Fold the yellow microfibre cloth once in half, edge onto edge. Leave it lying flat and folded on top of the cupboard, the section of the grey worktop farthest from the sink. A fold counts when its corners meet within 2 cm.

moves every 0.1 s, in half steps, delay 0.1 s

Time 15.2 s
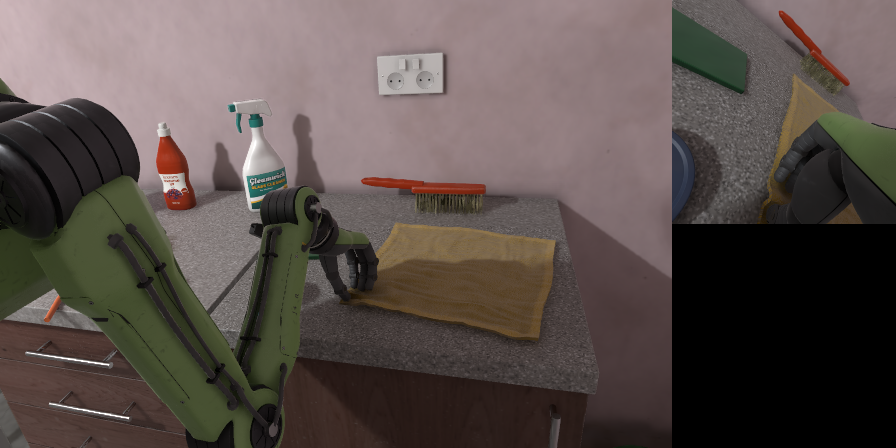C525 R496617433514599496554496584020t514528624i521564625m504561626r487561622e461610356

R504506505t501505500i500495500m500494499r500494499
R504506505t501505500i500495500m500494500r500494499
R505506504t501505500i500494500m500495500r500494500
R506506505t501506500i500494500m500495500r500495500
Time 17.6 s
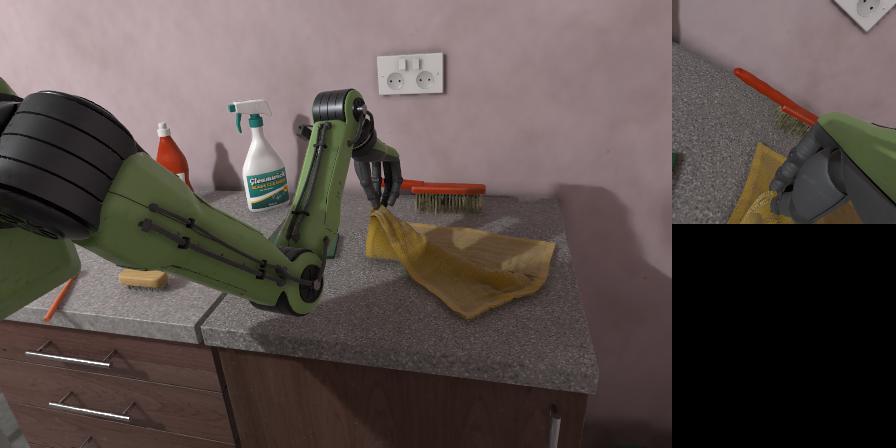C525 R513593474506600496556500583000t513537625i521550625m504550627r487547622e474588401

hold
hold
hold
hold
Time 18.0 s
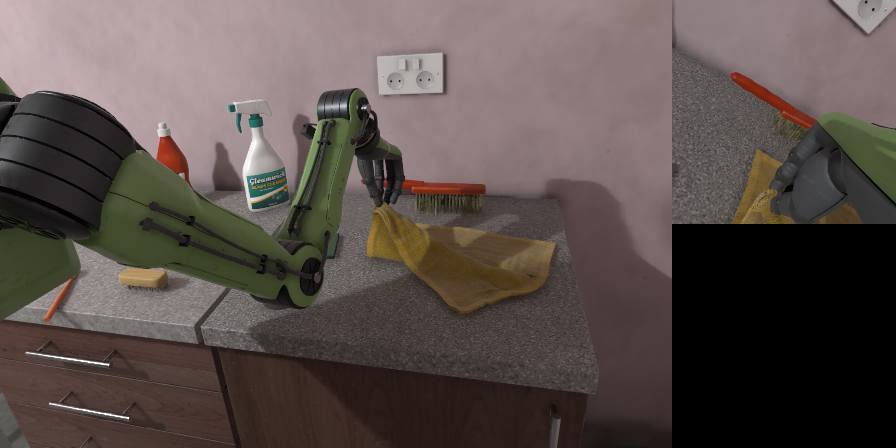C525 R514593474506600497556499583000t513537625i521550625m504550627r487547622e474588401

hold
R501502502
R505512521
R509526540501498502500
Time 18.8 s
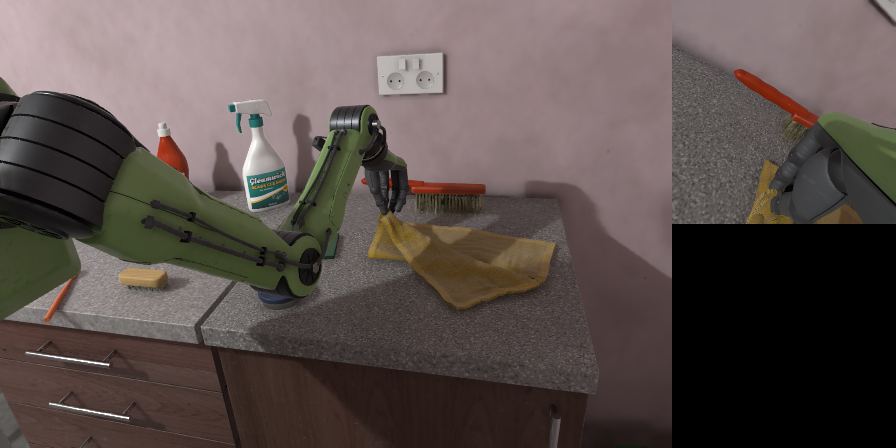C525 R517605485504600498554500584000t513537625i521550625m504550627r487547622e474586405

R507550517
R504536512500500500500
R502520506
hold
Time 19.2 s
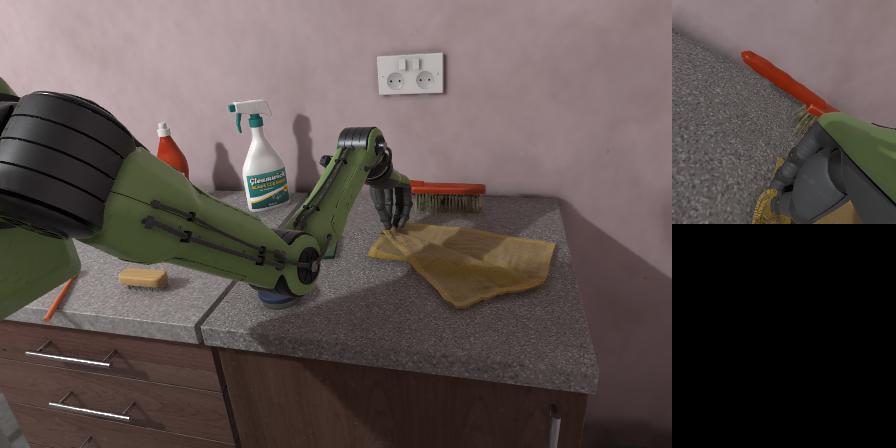C525 R518614488503600497554501584000t513537624i521550625m504550627r487547622e473586405

hold
hold
R499500498500500500500t505529487i498485493m500491494r500503500
Rt503512495i500502499m500505498r500507500
Rt502490500i498517500m500516499r499526502
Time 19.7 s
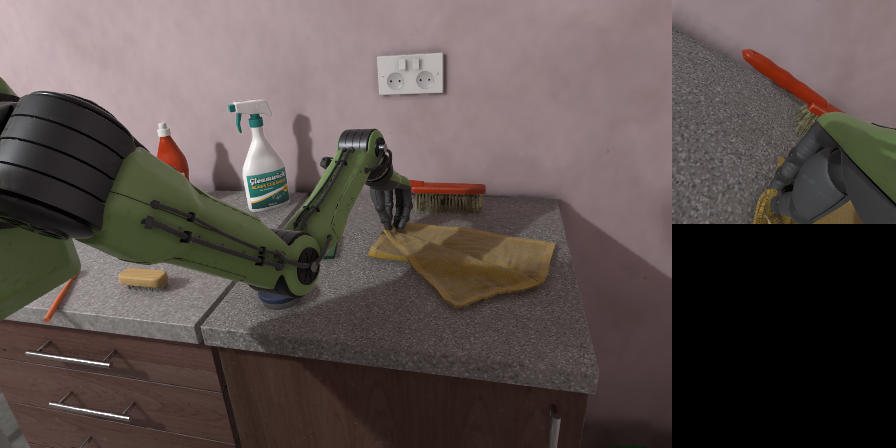C525 R518614488503600498554500584000t513538624i524549625m503550626r487548621e473586405

Rt502481501i497522501m501518500r499524500
Rt502478501i498519499m501514499r501518500
Rt500488501m501510500r501506499
Rt500497500i499504500m500506500
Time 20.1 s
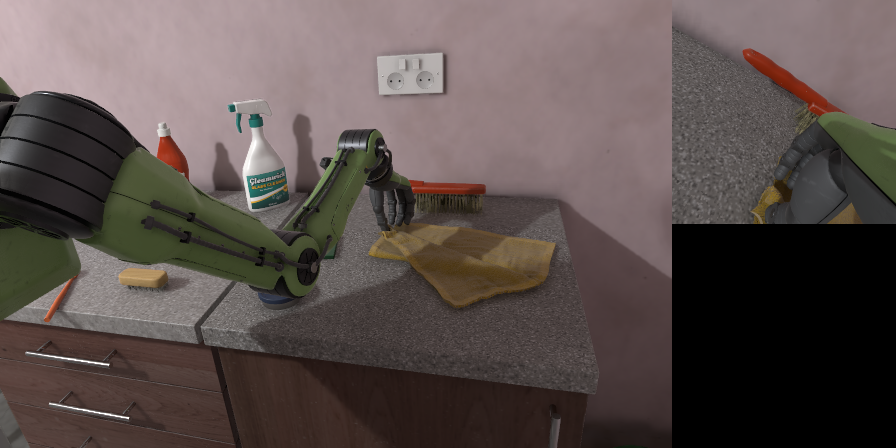C525 R518614488503600498554500584035t515521624i521572625m504569625r487573622e473586405

hold
hold
Ri500499500
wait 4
R502486499502502499500
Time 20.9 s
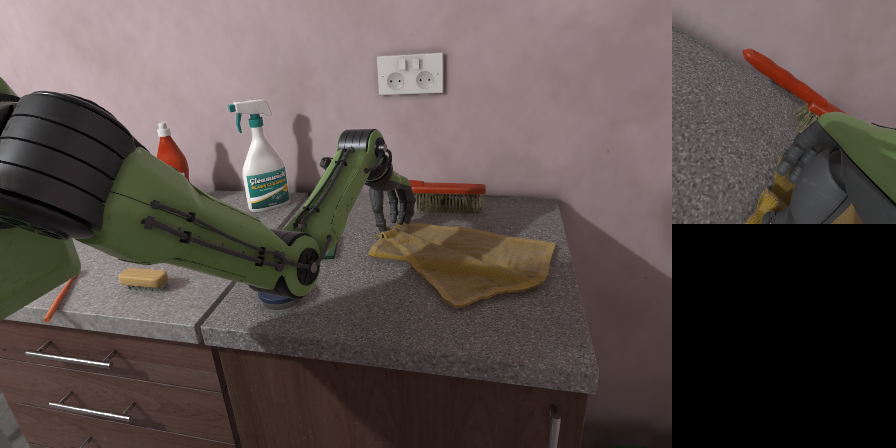C525 R518614488503600498554500584039t515520625i521574625m504574625r488574622e473586405

R502462496503506500500
R507444483504510502500
R516434461504514499500
R526446437502518499500
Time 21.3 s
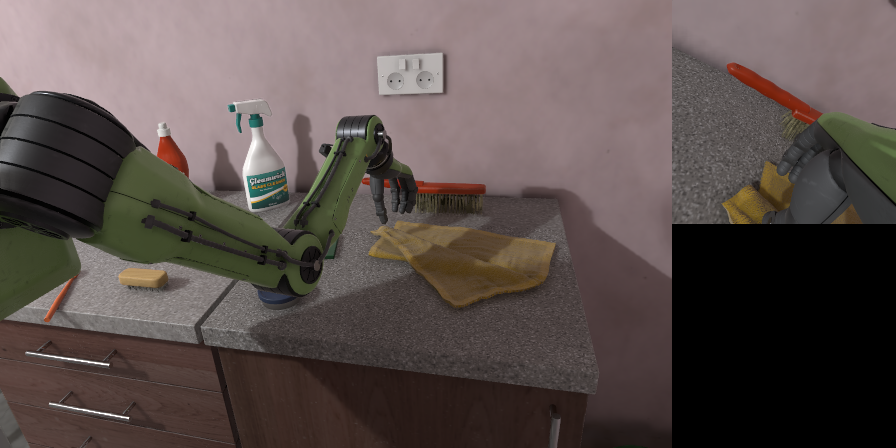C525 R520603483503600500560498580039t515520625i521574625m504574625r488574622e476586404

R533468417496522498500
R538490406493524497500
R538498403495524496500
R538500403494526495500
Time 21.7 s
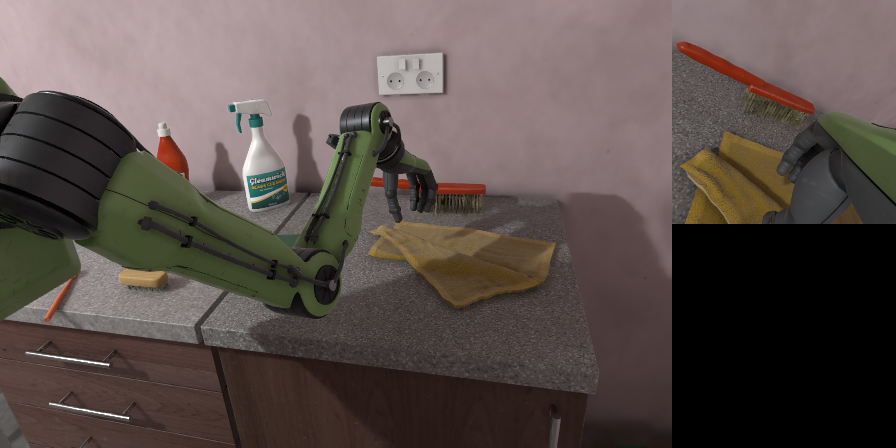C525 R527599467505600498571498570039t515520625i521574625m504574625r488574622e480589396

R540500402494526492500
R541502403494526492500
R541504403494526492500
R538512406491526491500
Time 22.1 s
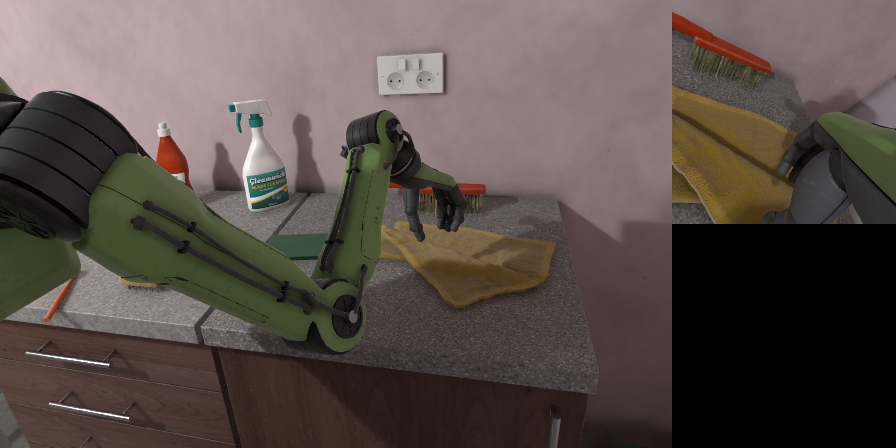C525 R536599443510599492585496553039t515520625i521574625m504574625r488574622e489593376

R536524410493526493500
R531534421492524496500
R527538438493518497500
R518530460496512498500
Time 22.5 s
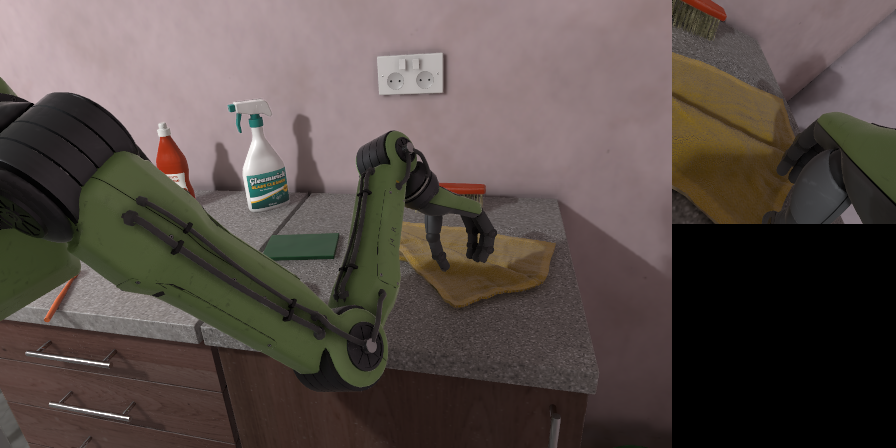C525 R543606426512598485592495538039t515520625i521574625m504574625r488574622e493593362

R507514483
hold
hold
hold
R499516498
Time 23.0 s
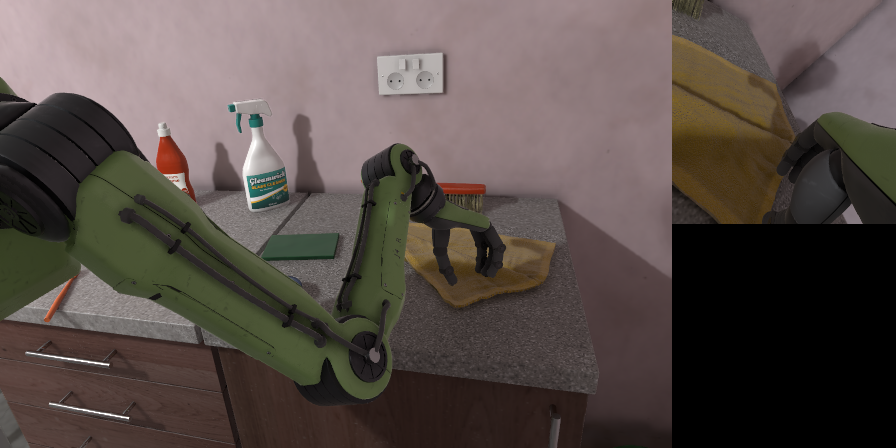C525 R544608424512598484593495536039t515520625i521574625m504574625r488574622e493593359

R498532494
R498538494501500502500
R498534497
R497528500501498502500
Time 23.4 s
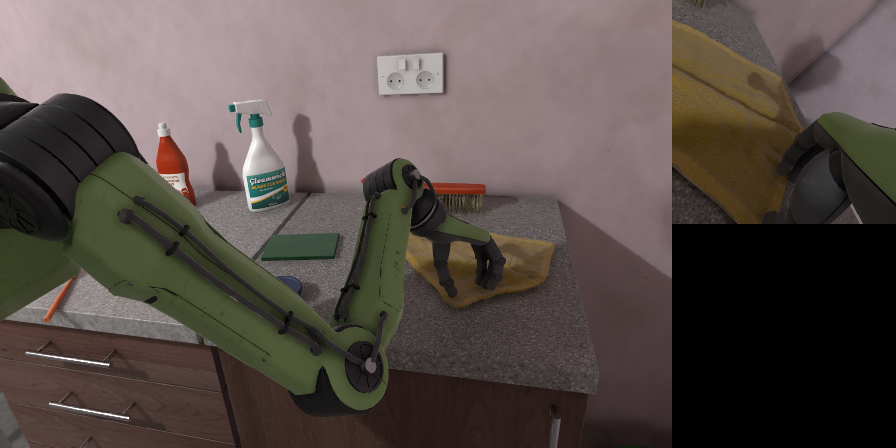C525 R543615423511598484593495536039t515520625i521574625m504574625r488574622e491595356

R498520501
R500510500
hold
hold
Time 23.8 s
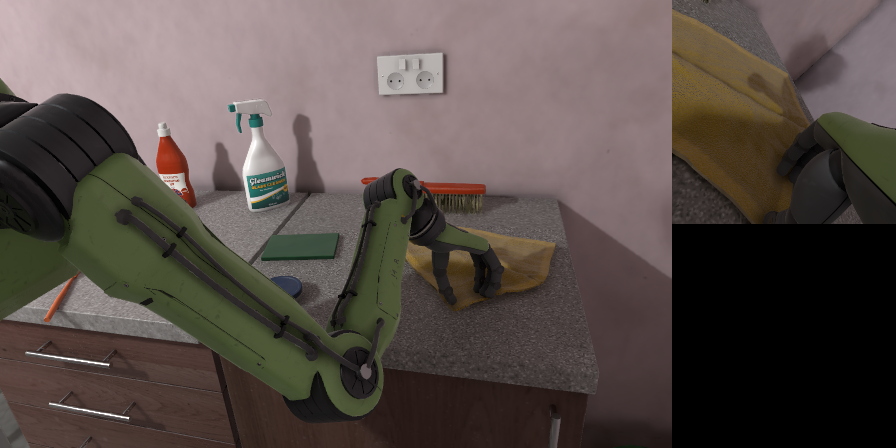C525 R543617423511598485593495537038t514520624i521574625m504574625r488574622e491595356

R504508499t501504500i501496500m500496500r500495500
R506508501t501505500i500495500m500495500
R506508501i500495500m500495500r500494500
R508508501t502505500i500495500m500495500r500494500
R510508500t502505500i500495500m500495500r500494500
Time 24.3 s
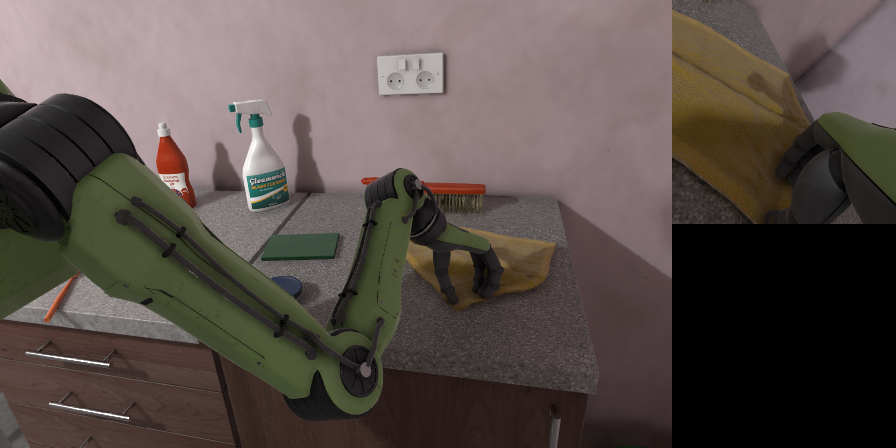C525 R544617424511598485593496537031t513523624i521569625m504569625r488568622e491595357

R507508500i500495500m500495500r500494500
R507508500t502505500i500495500m500495500r500494500
R507508500t502505500i500494500m500495500r500494500
R507508500t502505500i500494500m500495500r500494500
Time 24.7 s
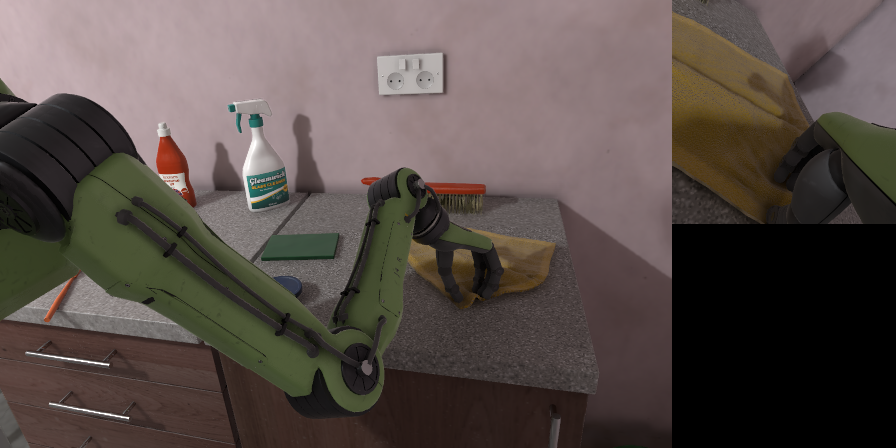C525 R545617424511598485593495537022t513526624i521564626m504563625r487561622e491595357

R507508500t501505500i500494500m500495500r500494500
R507508500t501505500i500494500m500495500r500494500
R507508500t501505500i500494500m500495500r500494500
R507508500t501505500i500493500m500494500r500494499
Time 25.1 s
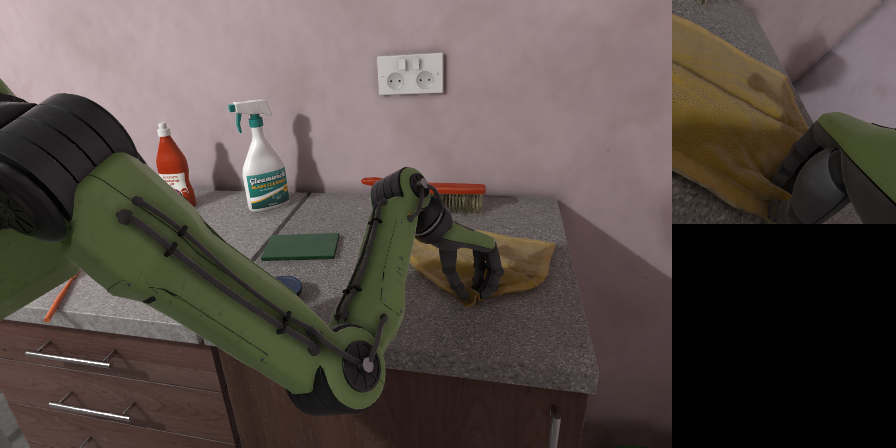C525 R546617425511598485593495537009t514532624i521556626m504556626r487552622e492595358

R506508498t501506500i501493499m500494500
R504508499498500501500t501507499i501493498m500494499
Rt501504499i500496499m500498499r500499500
Rt502516495i499491497m501495498
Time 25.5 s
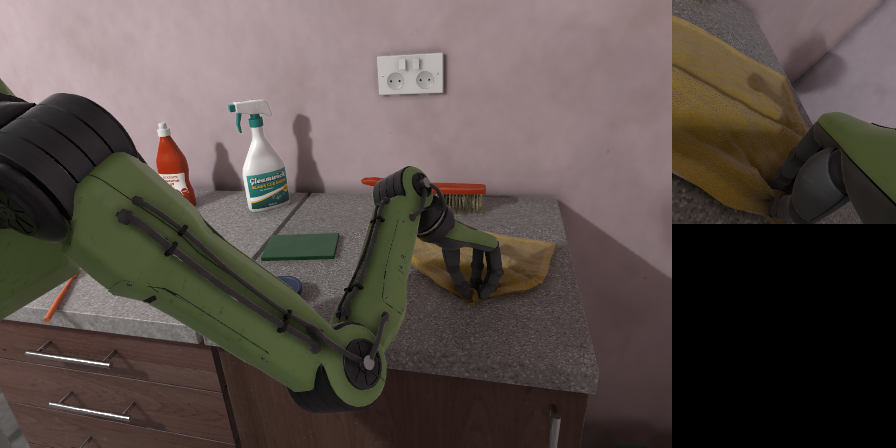C525 R547617425511598485593495537003t514533625i522551626m504551626r487548621e492594358

R503506498t504528489i498485493m501493496
R508494501t505535484i497480490m501490494
R515478507497500500500i496481491
R523456515496500501500t505534485i495483492m501490495
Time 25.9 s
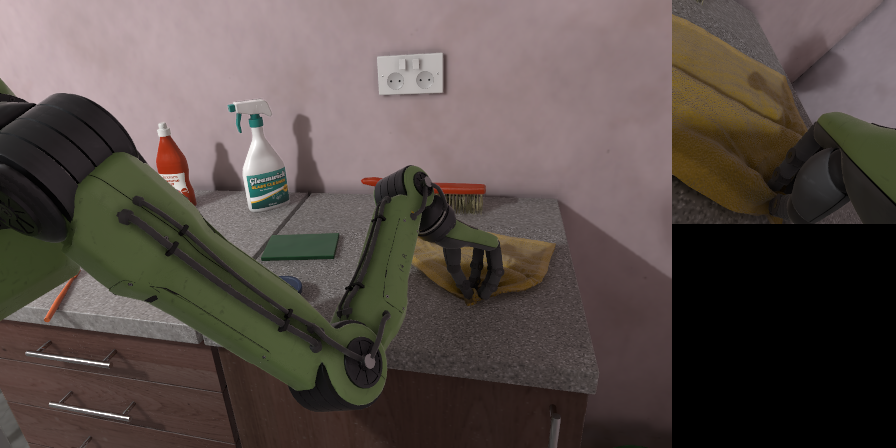C525 R548616425511598484593496537000t513535625i523549625m504551625r487547621e493593360

R530438520496500501500i496482491
R538430525497498500500t506534485i497481491m502489495
R547434528497498500500
R559448537498496501500
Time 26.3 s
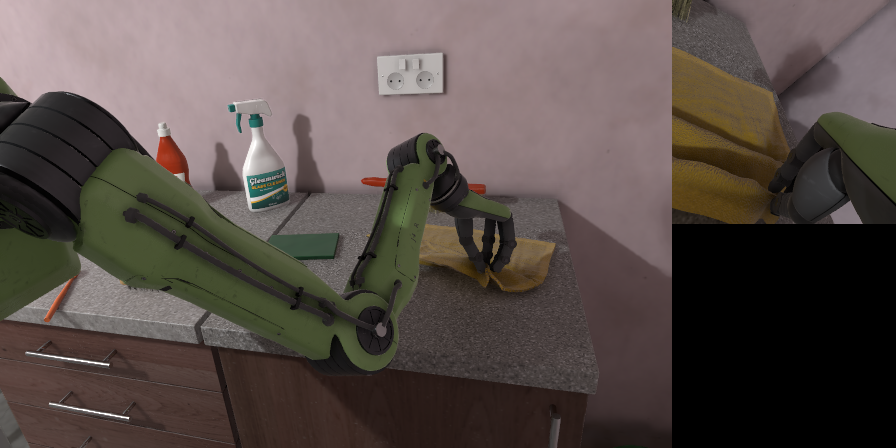C525 R555603430511598481593497537000t513535625i521549625m506552626r487547621e498586371

R568466542501496504500
R570486546502494503500
R570500546504494505500
R568506542505494504500
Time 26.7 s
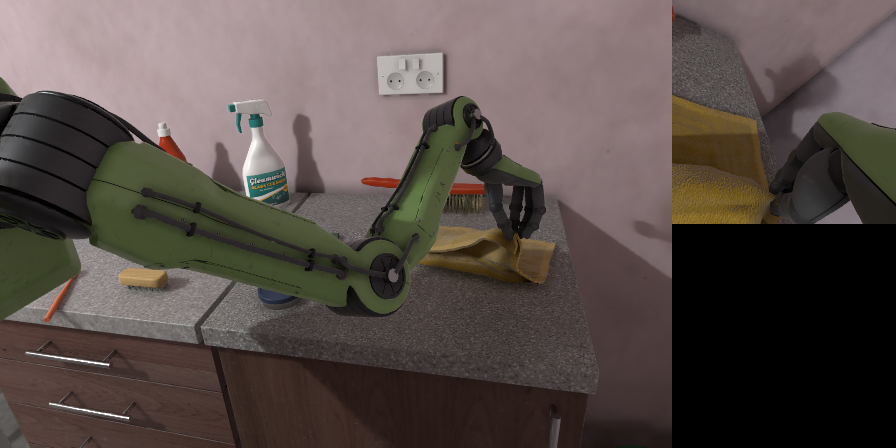C525 R568597438509598482592499540000t513535625i521549625m507551626r487547621e502578381

R559506537506494501500
R534504523504496499500
R510502507502498499500
hold
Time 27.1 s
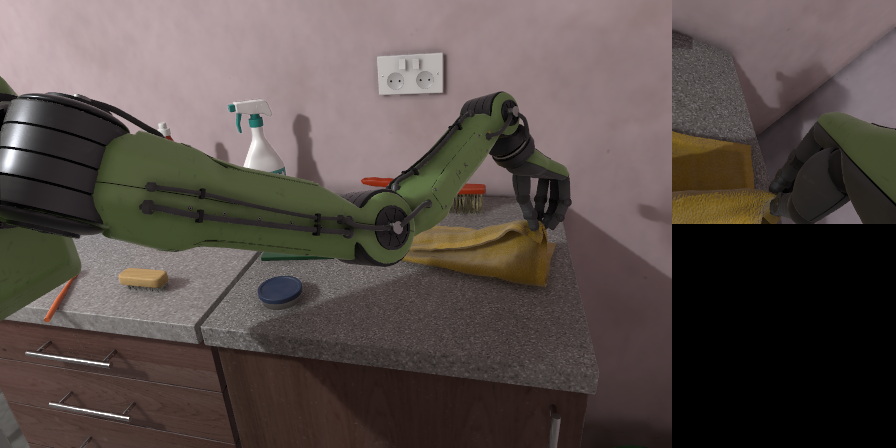C525 R580598445506599485590501544000t513535625i521549625m507551626r487547621e504567390

hold
hold
hold
R501500502
Rt506535484
